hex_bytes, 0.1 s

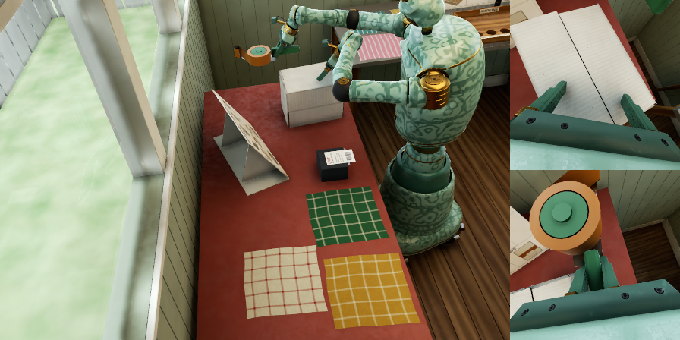R -19 1102 1911, -55 84 -1, -2 0 100, 22. L 193 1137 1766, -51 82 28, 48 0 88, 100. Base. Camera 1353, -8 70 71, 99 11 0

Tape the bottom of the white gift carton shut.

800800800800800800E4D8307EE82380B8017EE1777D082D7EE
